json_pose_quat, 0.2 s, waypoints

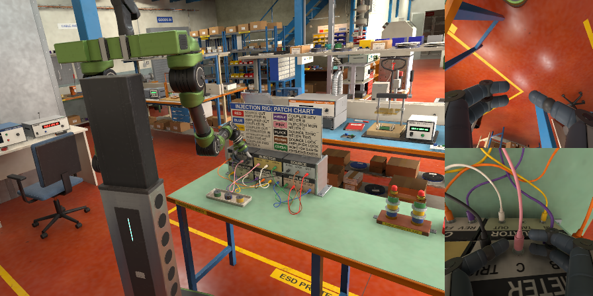R 605 -257 122, 20 7 -98, 15 98 10, 27, tips 0 -22 129, 12 22 131, -12 21 131. L 372 319 135, 25 11 -96, -42 91 0, 27, tips 0 23 129, 12 -21 131, -12 -21 131. Base. Camera -1069 -805 838, 88 35 -33, 34 -94 -9
{"right": {"position": [0.605, -0.257, 0.122], "rotation": [0.096, 0.079, 0.991, 0.042], "gripper": 0.027, "thumb": [0.000, -0.022, 0.129], "index": [0.012, 0.022, 0.131], "middle": [-0.012, 0.021, 0.131]}, "left": {"position": [0.372, 0.319, 0.135], "rotation": [0.136, -0.214, 0.967, 0.029], "gripper": 0.027, "thumb": [0.000, 0.023, 0.129], "index": [0.012, -0.021, 0.131], "middle": [-0.012, -0.021, 0.131]}, "base": [0.000, 0.000, 0.000]}

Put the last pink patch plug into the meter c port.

{"right": {"position": [0.603, -0.258, 0.129], "rotation": [0.097, 0.081, 0.991, 0.044], "gripper": 0.029, "thumb": [0.000, -0.024, 0.130], "middle": [-0.012, 0.022, 0.131]}, "left": {"rotation": [0.136, -0.212, 0.967, 0.028], "thumb": [0.000, 0.023, 0.130]}}
